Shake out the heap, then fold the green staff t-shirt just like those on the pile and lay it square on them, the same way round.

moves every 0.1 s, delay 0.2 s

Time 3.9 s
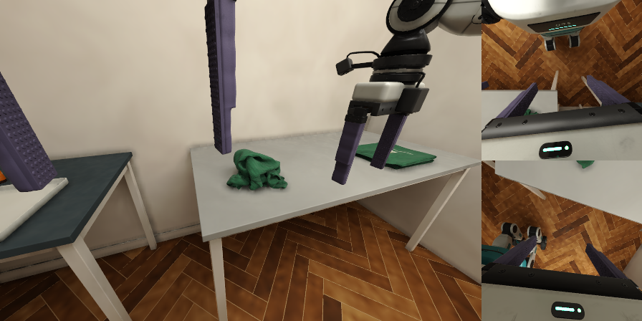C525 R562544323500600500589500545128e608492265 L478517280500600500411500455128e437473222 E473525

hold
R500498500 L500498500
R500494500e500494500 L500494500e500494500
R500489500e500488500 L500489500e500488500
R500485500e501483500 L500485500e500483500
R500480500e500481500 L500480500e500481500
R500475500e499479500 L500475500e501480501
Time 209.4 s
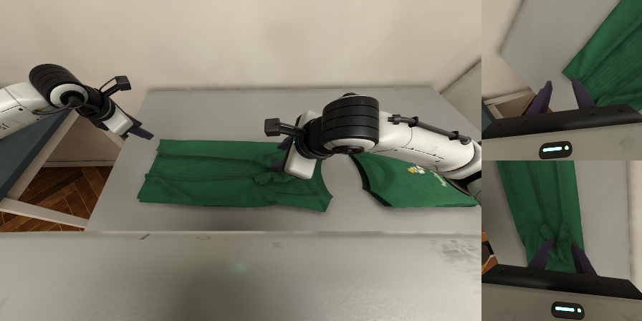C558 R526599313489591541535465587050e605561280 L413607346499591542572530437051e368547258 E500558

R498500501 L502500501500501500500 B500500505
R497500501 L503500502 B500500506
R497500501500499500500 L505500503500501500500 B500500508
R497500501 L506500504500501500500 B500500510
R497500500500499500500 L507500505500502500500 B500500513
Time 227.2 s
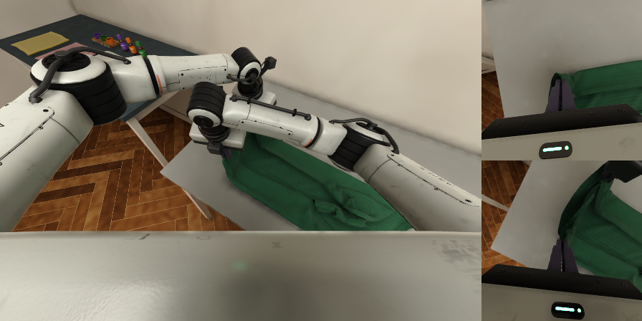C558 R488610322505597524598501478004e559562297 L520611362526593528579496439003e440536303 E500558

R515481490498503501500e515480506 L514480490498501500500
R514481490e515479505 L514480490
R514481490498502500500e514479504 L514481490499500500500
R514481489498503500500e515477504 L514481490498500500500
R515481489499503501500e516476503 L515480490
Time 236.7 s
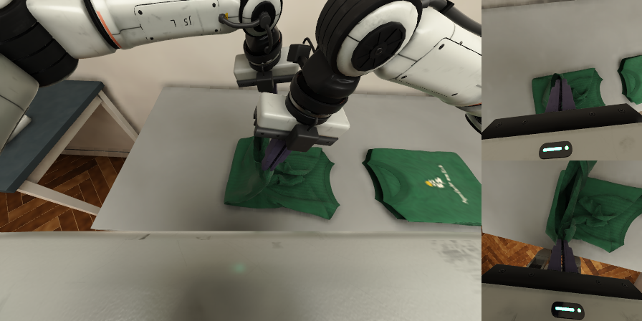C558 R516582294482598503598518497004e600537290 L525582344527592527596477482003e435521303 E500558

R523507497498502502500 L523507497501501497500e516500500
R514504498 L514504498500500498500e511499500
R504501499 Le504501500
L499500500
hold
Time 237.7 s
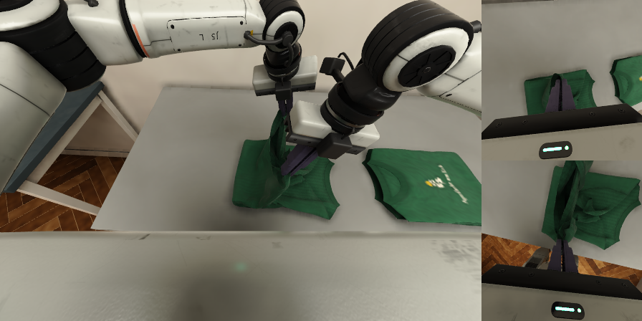C558 R525585293479598502598521494004e611539282 L534585343531591527595474481003e441522303 E500558

R499500500 B500500498
R499500501499499500500 B500500496
R499500501 L499500500 B500500495
R498500500 L497500501500499500500 B500500494
R497500500501499500500 L495500501 B500500493
R497500501 L494499501500499500500 B500500492
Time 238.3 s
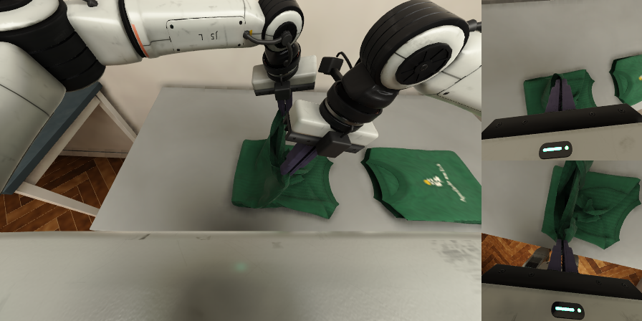C558 R525585293479598501598521494004e610539282 L533585343531591527595474482003e440522303 E500558

R496500501500499500500 L493499502500498500500 B500500490
R495500502499498500500 L493500502500498500500 B500500489
R495500502500498500500 L492500502500498500500 B500500488
R494500502500498500500 L490500503500498500500 B500500487
R493500501500498501500 L489500503500498500500 B500500485
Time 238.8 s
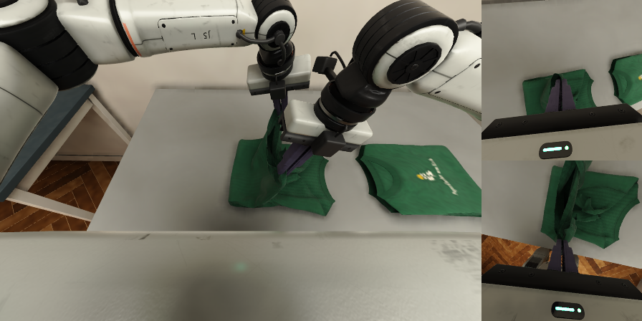C558 R523585294479598500598521497004e608539284 L529585344530591528595474485003e438521303 E500558

R492500502500498501500 L488500503500498500500 B500500484
R492500502500497500500 L487500502500497500500 B500500483
R491499502500497500500 L485500503500496500500 B500500483
R490499503500497500500 L484500503500497500500 B500500482
R490500503500496500500 L484499503500497500500 B500500481
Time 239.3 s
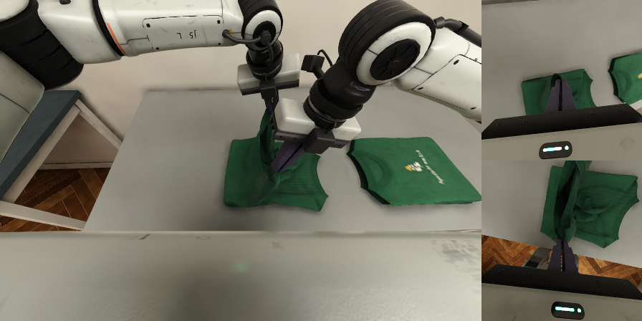C558 R519585295479598499598521502004e604540287 L523585346528591529596474489003e432521303 E500558

R490500502500496500500 L484500502500497500500 B500500480
R489500502500497500500 L482500502500496500500 B500500479
R488500502500497500500 L481500502500496500500 B500500479
R488500502500496501500 L481500502500496500500 B500500478
R488500502500496501500 L480500502500496500500 B500500477
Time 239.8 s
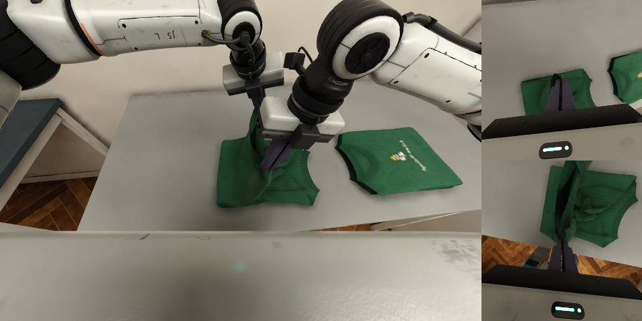C558 R513585296480598498597521509004e598540291 L513585347526591531596474496003e424521302 E500558

R487500502500496500500 L480500501500495500500 B500500477
R486500501500495500500 L479500501500495500500 B500500477
R486500501500495500500 L478500501499496500500 B500500476
R487500501500496500500 L478500500499496500500 B500500476
R487500501500496500500 L478500500500495500500 B500500476
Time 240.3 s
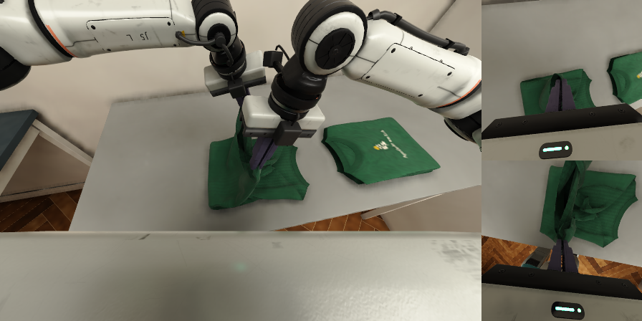C558 R506585297479598496596521517004e592540294 L502585348523591534596474504003e416520300 E500558

R486500500500495501500 L477500500500495500500 B500500476
R485500500500495501500 L477500499500495500500 B500500475
R485500500500495500500 L478500498500495500500 B500500475
R486499500500495500500 L477500498500495500500 B500500476
R486500499500495500500 L476500498500495500500 B500500476
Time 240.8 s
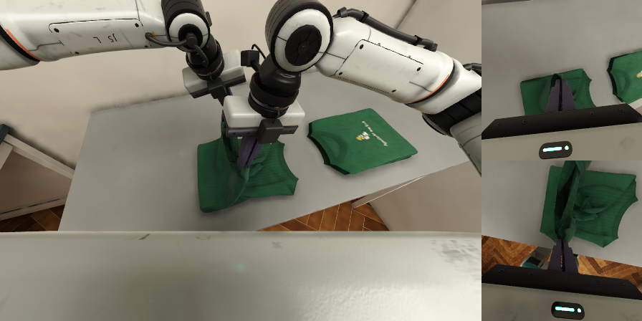C558 R498585298480598494594521526004e584540298 L489585348520591535596474513003e406520296 E500558

R486500499500496500500 L477500498500495500500e485496491 B500500476
R486500499500496500500 L478500497500495500500 B500500477
R486500499500495500500 L478500496500496500500 B500500477
R486500499500495500500 L478500496500496500500 B500500477
R486500498500496501500 L479500496500495500500 B500500478
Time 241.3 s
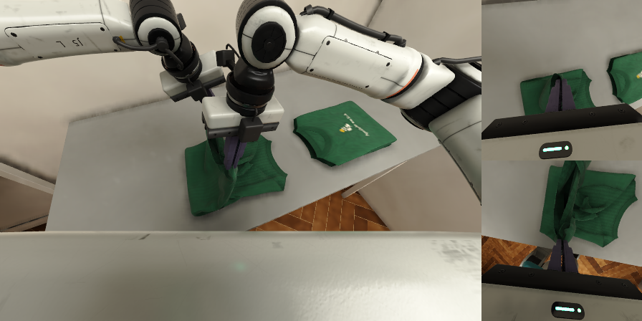C558 R490585297481598492592521535004e575539300 L477585346517591537594474522003e396520291 E500558

R487500498500496501500 L480500496500495500500 B500500479
R487500498500496500500 L480500495500496500500 B500500479
R487499498500496500500 L480500495500496500500 B500500480
R488500497501496500500 L481500495500496500500 B500500481
R489500497500496500500 L482500495500496500500 B500500481
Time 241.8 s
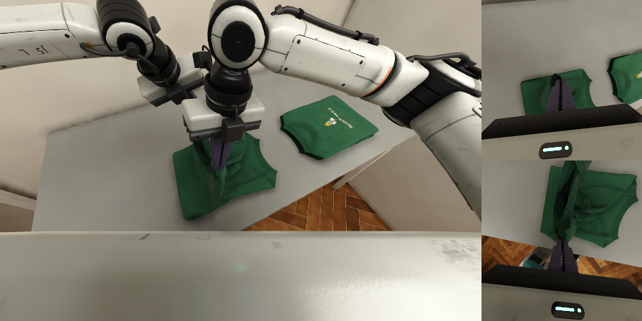C558 R482585296481598491588521542004e568539302 L465585344514591539592474530003e388521285 E500558

R489500497500496500500 L483500495500496500500 B500500482
R489500498500496500500 L483500495500496500500 B500500483
R489500497500497500500 L484499495500496500500 B500500484
R491499497500497501500 L485499495500497500500 B500500485
R491500497500497501500 L486500495500497501500e491497490 B500500487
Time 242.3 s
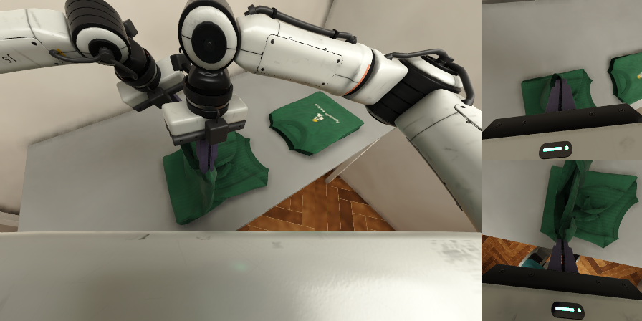C558 R476585295482598490585521549004e561538302 L455585341511591540589474537003e382522279 E500558

R491500498500497500500 L487500495500497500500 B500500488
R492500498500497500500 L488500495500497500500 B500500489
R493500498500498500500 L488500496 B500500490
R494500498500498500500 L490500497500498500500 B500500491
R495500498500498500500 L492500496500498500500 B500500492
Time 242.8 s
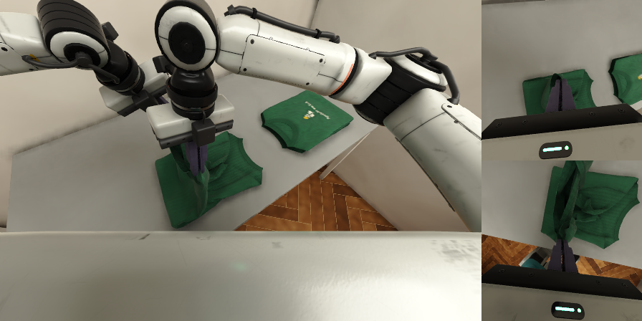C558 R472585294482598489581521554004e556538302 L448585338508591540587474542003e377521274 E500558

R495500498500498500500 L493500496500498500500 B500500494
R496500498 L493500497 B500500495
R496500498500499500500 L494500498500499500500 B500500496
R497500499 L496500498500499500500
R498500499499499500500 L497500499500499500500
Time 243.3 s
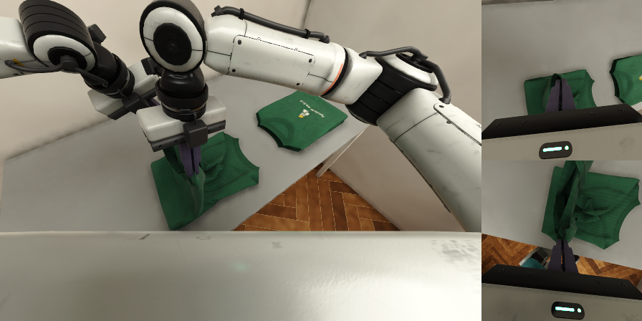C558 R469585293483598488580521557004e553538302 L443585337507591540585474545003e375522270 E500558

L497500499
R499500499 L498500499
hold
hold
hold
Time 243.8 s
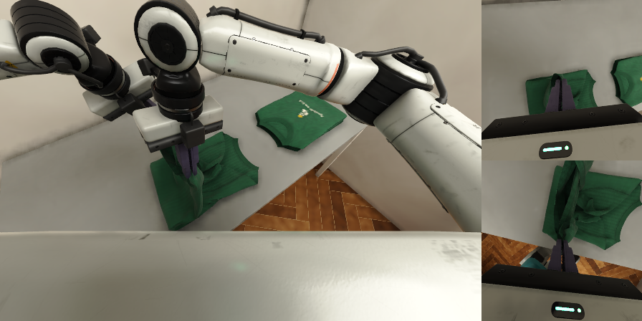C558 R468585292483598487579521558004e552538302 L442585336506591540585474546003e374522269 E500558

L500500500
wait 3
R501501501 L501501501
R506507504499501501500 L506507504499500501500
R512514507498502502500 L512514507497500501500
R515516509497503503500 L516517508496500502500
R515516509497503503500 L516516508497500502500
R514516508497503502500 L515516508497500501500
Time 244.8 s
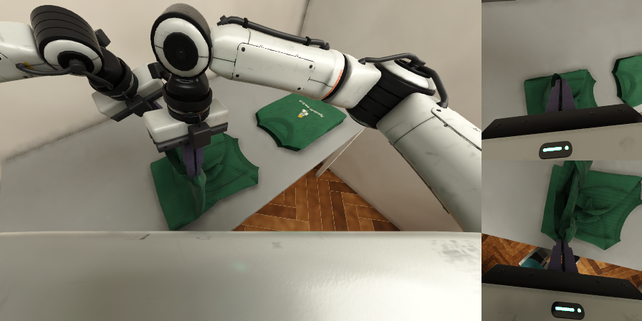C558 R471589294481597486580524556004e558542302 L445589338505593537585477547003e379523276 E500558

R513517508497503502500 L514516508497500501500
R514517509498503502500 L514516509497501501500
R514516509498502503500 L515516509497501502500
R514516508497502503500 L515516508497500502500
R514516509497503502500 L514516508497500501500
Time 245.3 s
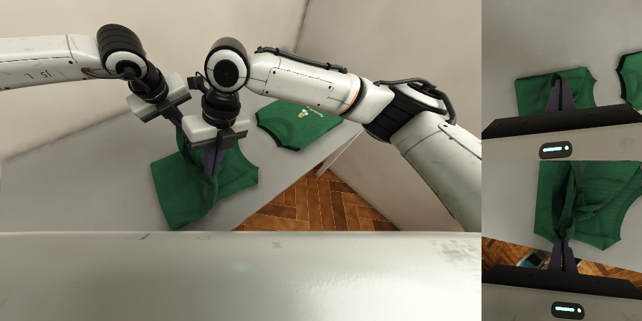C558 R479598299475595482581530550004e570550300 L454598342502595531586483548003e389525286 E500558

R513517509498503502500 L513517508498500501500
R512518507498502502500 L513518507498500501500
R512518507498502501500 L513518507e516505510
R512518507498503501500 L512518507499500500500
R511518507e513507493 L512518507498500500500
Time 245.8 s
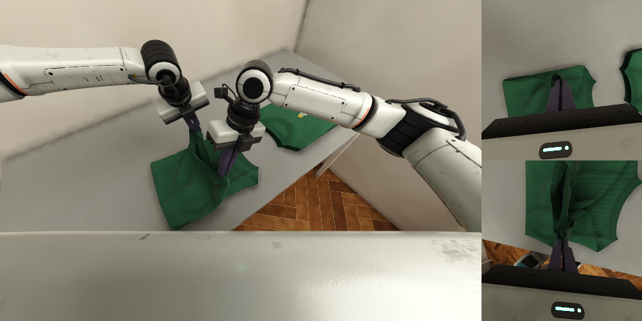C558 R486608303470593479582536545004e578556296 L461608347499597526587488549003e399529293 E500558

R512518507499502501500e512505493 L512518507498500500500
R512519507498503501500 L512518507499500500500
R512519507497502501500 L512519507499500500500
R512518507498502502500 L512518507498500500500
R511517507499502502500 L511517506
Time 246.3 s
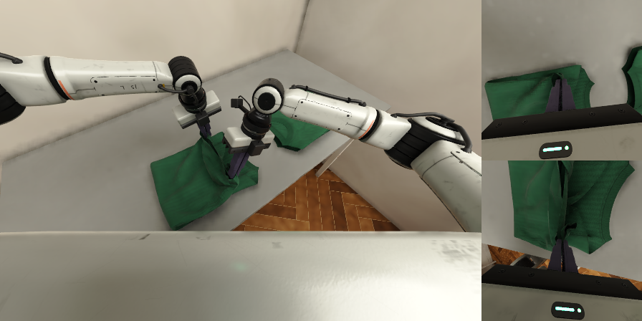C558 R493618307468592477583539540004e584561293 L468618351499597523587490549003e408534298 E500558

R507510504 L507510504
R502503501499501500500 L502503502500500501500
hold
L500500499500500500500
hold
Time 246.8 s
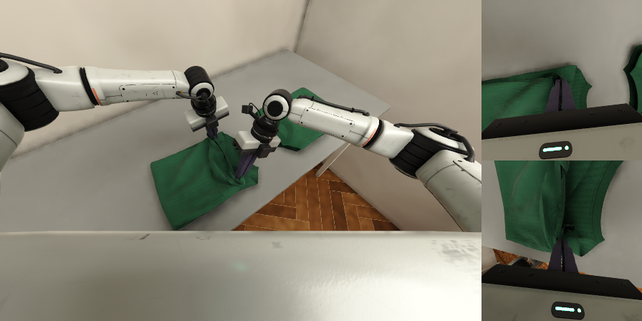C558 R497624309465591476583542537004e587563291 L472624353498598521587491549003e413537299 E500558

hold
hold
R500500501 L500500501
R503500502499500501500 L502500503499500502500
R505500502498500502500 L504500505498500504500
R507500502498500503500 L505499506498499504500
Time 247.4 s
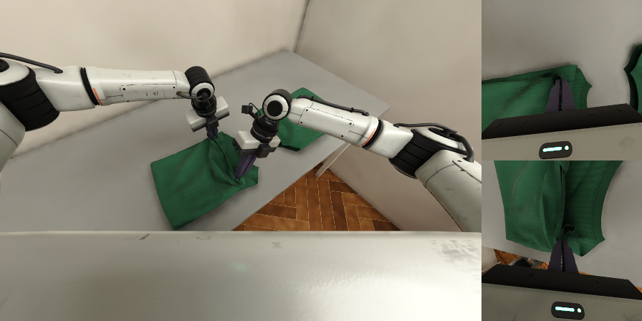C558 R497624310465590475583542537004e587563290 L472624353498598521587492549003e414537300 E500558

R507500503498500503500 L504499507499499504500
R507500503498500503500 L504500507499500505500
R506500502498500503500 L505500506499500504500
R505503502497500503500 L504502504499499503500
R504505502497500503500 L503504503499500502500
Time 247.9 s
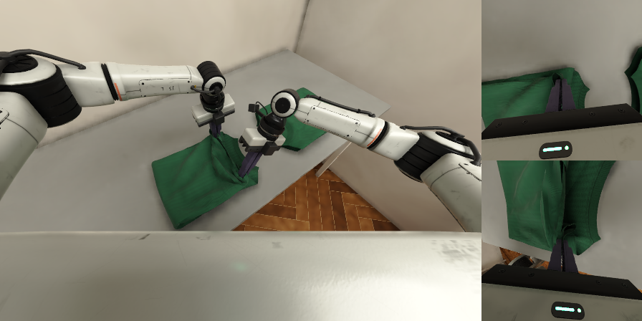C558 R500624311460588472580548535004e590564288 L475624356490598517587500550003e424537302 E500558

R504506501498500503500 L502506503
R504507501498500503500 L503506503499500501500
R504507501498500503500 L502505503
R504506501498500503500 L503505503499500501500
hold
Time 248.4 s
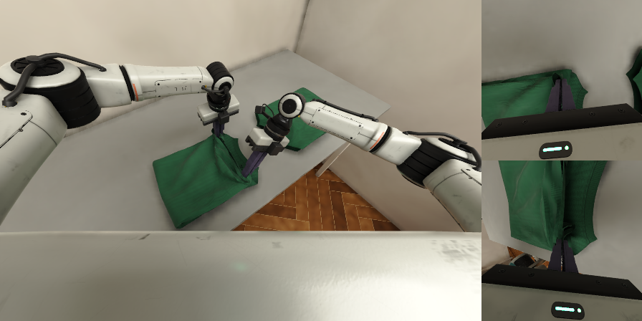C558 R503627312455584468577554533004e592567286 L476626358487598515586504551003e429539303 E500558

R501501500
hold
hold
hold
hold
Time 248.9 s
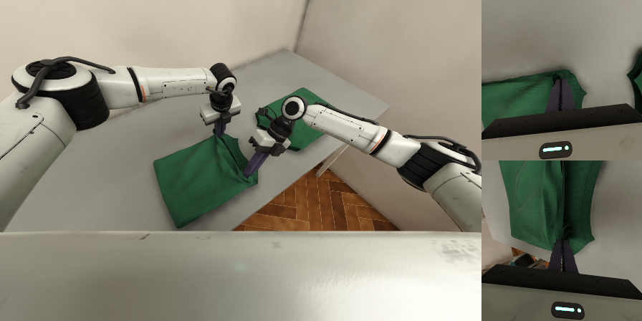C558 R504628312454582467576556533004e592567286 L477627359486598514586505550003e430540303 E500558

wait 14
R500500500500500500522 L500500500500500501523
hold
hold
hold
hold
hold
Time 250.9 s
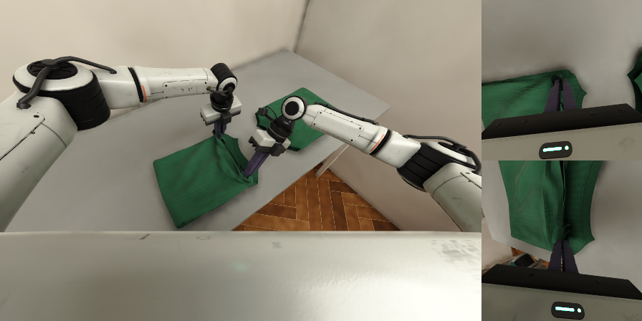C558 R503628312454582467576556533013e592567286 L477627359485598514586506550026e431540303 E500558

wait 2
L501500501
R505499503 L505499503
R511497507 L510498505
R514496509 L513497506
R514496508 L514496506
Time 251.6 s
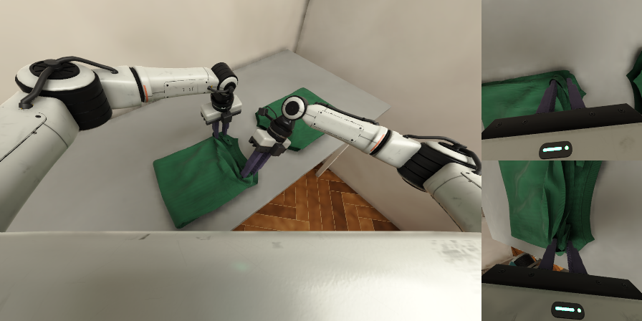C558 R505628313454582467576556533026e593567285 L478627359485598514586506551026e434540303 E500558

R512495507 L512495506
R511493507 L510493505
R511493507 L510492505
R510491506500500500534 L510491504500500499534
R506486503503500495500 L506486501
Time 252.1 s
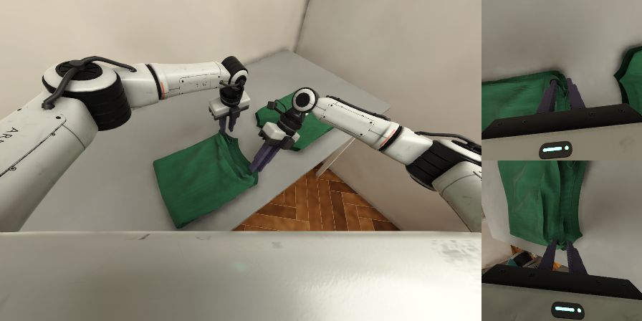C558 R512624317454582467576556533026e596565285 L485624363485598514586506550026e442540303 E500558

R502481501507500490500e502481508 L502480499
R500478500509500488500e500478510 L500477498
R500477500509500488500 L500477497
R500478500508500488500 L500477497
R500479500507500489500 L500479496
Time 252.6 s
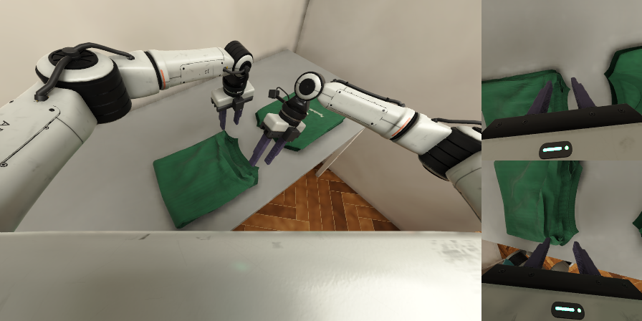C558 R514615319466591477583541537060e596556289 L487614363486598514586505550060e441534304 E500558

R499487500505499493500 L500488498
R500496500 L500497499500500501500
L500500500
hold
hold
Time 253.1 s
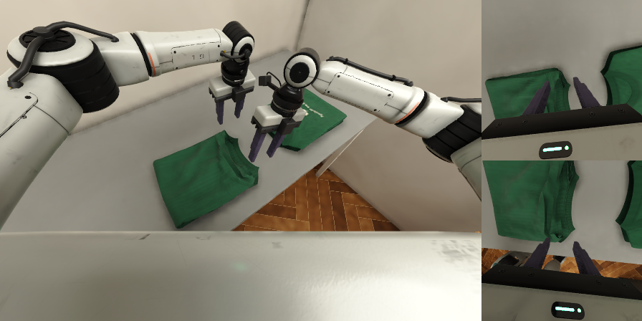C558 R514608318479597485588525541060e594551292 L487607361485598514586505551060e440531304 E500558

hold
L500501501
hold
hold
hold
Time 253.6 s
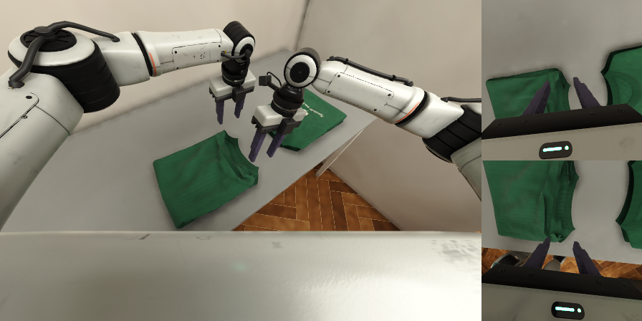C558 R514608318479597485587526541060e594551292 L487607362485598514586505551060e440531304 E500558

B496500500
B483500500
B467500500
L500497497 B457500500
B457500500
B466500500
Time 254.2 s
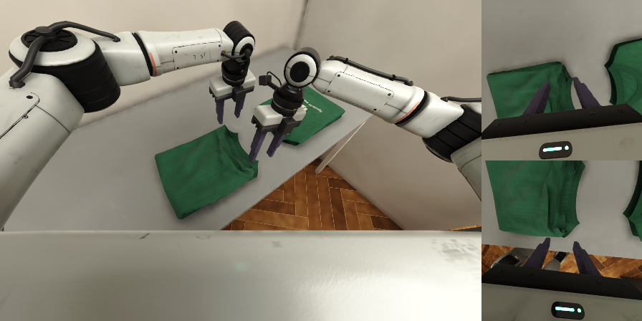C558 R514608319479596485587526541060e594551292 L487607361485598514586506550060e440531304 E500558

B482500500
B497500497
B503500489
B502500478
R501499499 B500500468
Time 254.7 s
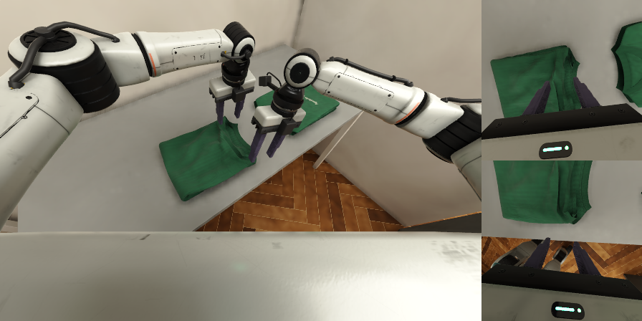C558 R514608318479597485587526541060e594551291 L487608361485598514586505550060e440531303 E500558

R501499498500501500500 B500500459
R501500500 L501500500 B500500450
L501501501 B500500442
B499500435
B499500430
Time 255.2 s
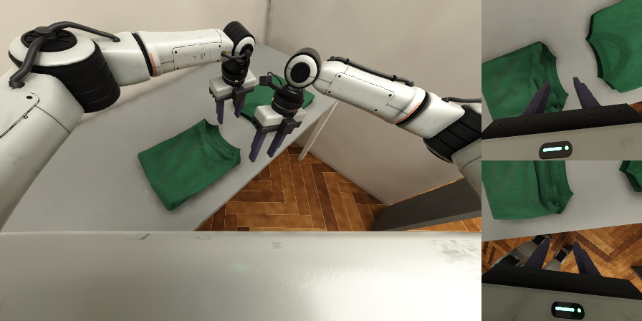C558 R515608318479597485588526540060e594551291 L487608361485598514586505550060e440531303 E500558

L501500500 B500500426
B500500424
B500500422
B500500422
B500500424
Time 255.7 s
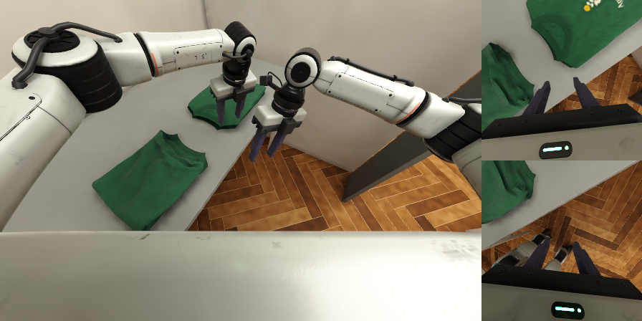C558 R515608318478596485588526540060e594551291 L487608362485598514586506550060e441531303 E500558

B500500427
B500500431
B500500436
B500500442
L499500500 B500500450
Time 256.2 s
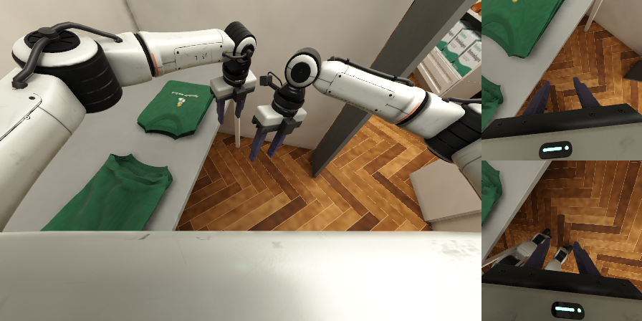C558 R515608318478596485588526540060e594551291 L487608362485598514586506551060e441531304 E500558

B500500459
B500500469
L499500500 B500500479
R499500500 B500500489
L498500500 B504500497
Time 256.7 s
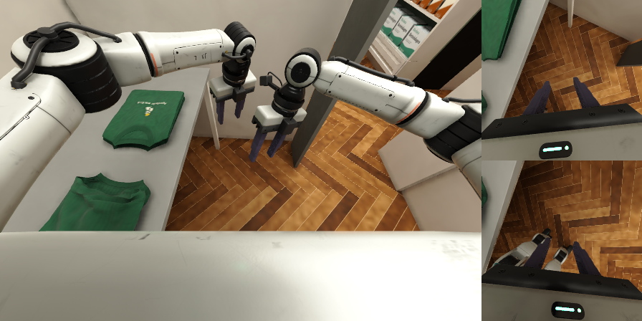C558 R515608318478596485588526540060e594551291 L487608361485598514586506551060e440531304 E500558

R499500500 B513500500
L500500501 B527500500
B541500500
B551500500
B557500500
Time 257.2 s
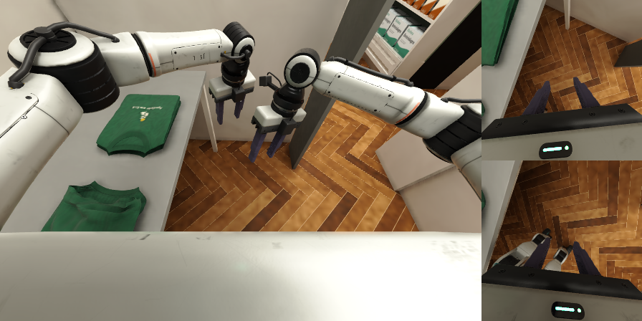C558 R514608319478597485588526540060e594551292 L487607362485598515586505551060e440531304 E500558

B559500500
B558500500
B553500499
B544500499
B532500500
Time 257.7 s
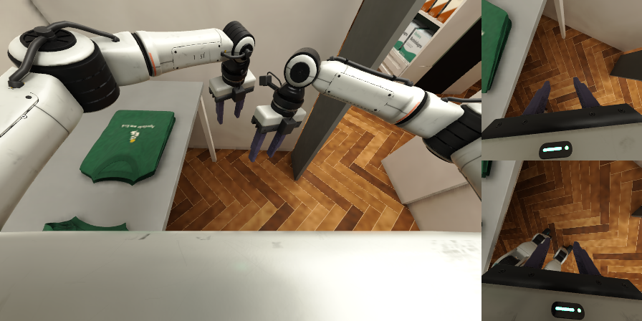C558 R514608318479596485588526540060e594551291 L487607361485598514586506551060e440531303 E500558

B518500500
B505500501
B500500507
L500499499 B502500516
B506500524
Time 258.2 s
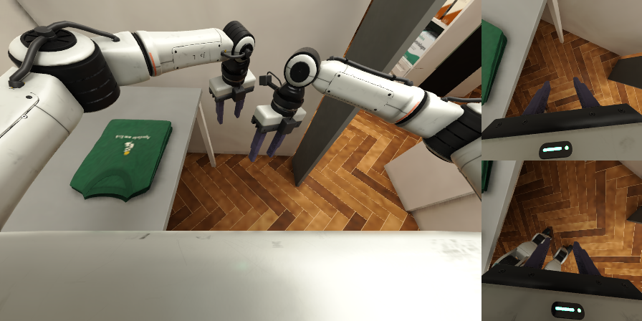C558 R514608318478596485588526540060e594551292 L487607362485598514586506550060e440531304 E500558

R499501502500499500500 L498502502 B508500533
B510500541
B511500549
L499500500 B512501556
B514501562
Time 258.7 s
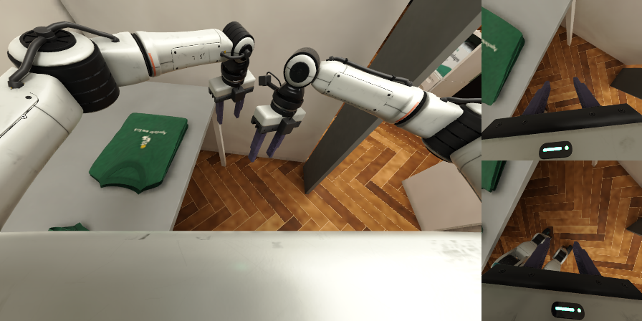C558 R514608319478597485587526541060e593551292 L487607362485598515586505550060e440531304 E500558

R499500500 B515501567
B516501571
L500500500500499500500 B517501575
B517501578
L499500500 B517501580
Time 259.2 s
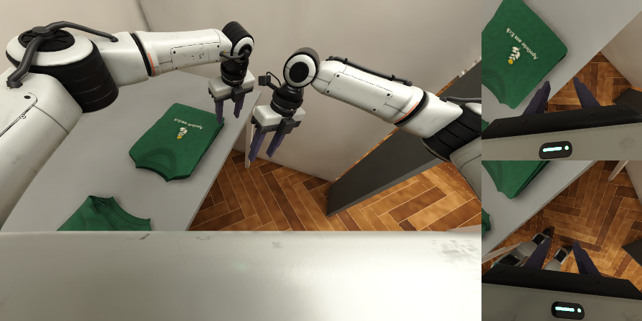C558 R514608319479597485587526541060e593551292 L486607362485598515586505551060e439531304 E500558

B517502580
B518502580
B517501579
B517501576
B516501572
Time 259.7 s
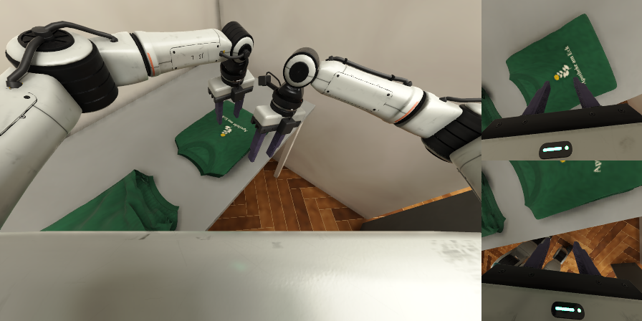C558 R514608318479597485587526541060e593551292 L486608361485598514586505551060e439531303 E500558

B515501568
B514501564
L501500499 B512501557
B511500550
B509500543
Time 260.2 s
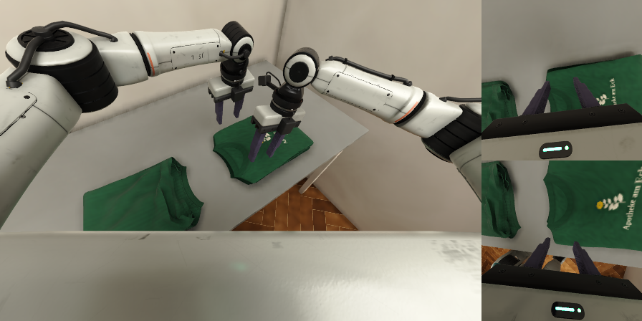C558 R514608318479597485587526541060e593551292 L486608361486598514586505551060e439531303 E500558

B508500535
B506500526
L501499500 B504500518
R502500499 L502499500500501500500 B502500509
hold
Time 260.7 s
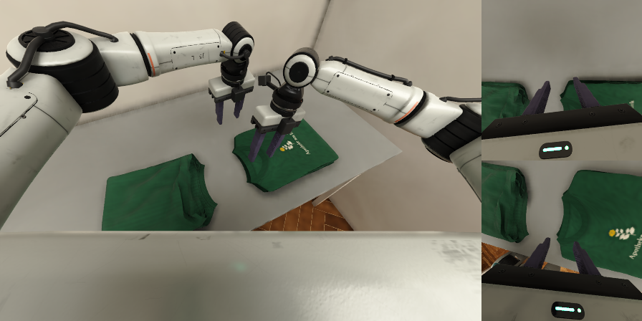C558 R514608318479597485587526541060e593551292 L487608361485598514586505551060e440531303 E500558

hold
hold
hold
R487501488501501499505 L489502491499502501505
R474503476503502499500 L478503481498503501500
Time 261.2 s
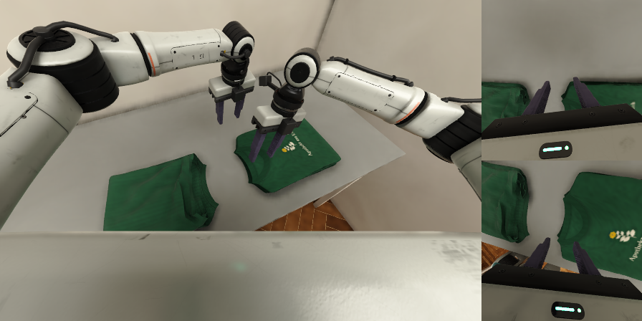C558 R514608318479597485587526541060e594551292 L487607361486598514586505550060e440531304 E500558

R468503471503503499500 L473503478498504501500
R468503471503503499500 L474503478498504501500
R469503471503502499500 L475504478497504502500
R469503471503502499500 L475504478497504502500
R469503472503503499500 L474504477497503502500
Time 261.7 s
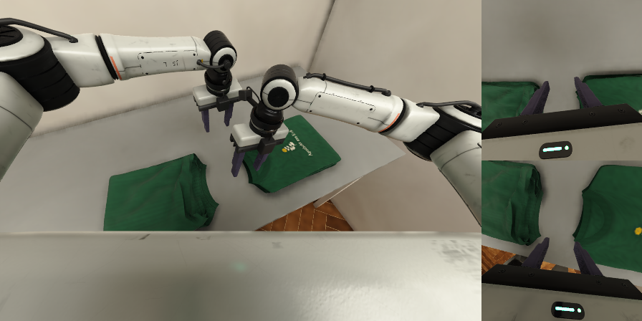C558 R498610304480598492590521538065e584554295 L474609350484598513590509544065e422530302 E500558

R469503472503503499500 L474503478497503502500
R469503472503503499500 L474503478497504502500
R469503472503502499500 L474503478497504502500
R469502472503502499500 L475504478498504501500
R471503473502502500500e464501501 L476505479498504501500
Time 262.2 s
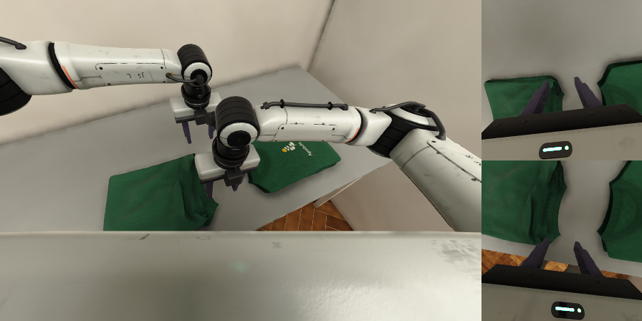C558 R481611288483598499592517535065e566556299 L459611338482598509592514537065e407529297 E500558

R479508480501502500500 L482508485498502501500
R486512489 L489512491
R490514492 L492514494
R491513493 L492513495
R494508496 L495508496
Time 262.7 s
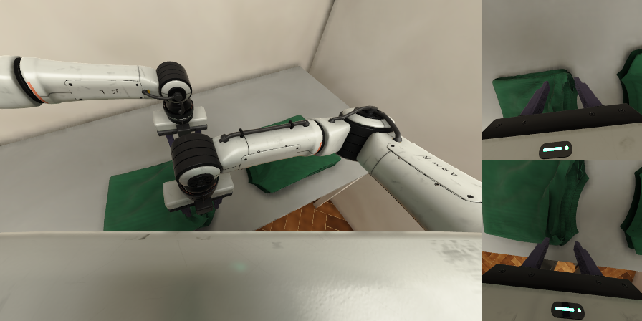C558 R470616278483599501593515533065e553559298 L450616331481598508593515533065e398531293 E500558

hold
hold
hold
hold
R498514499 L499515500
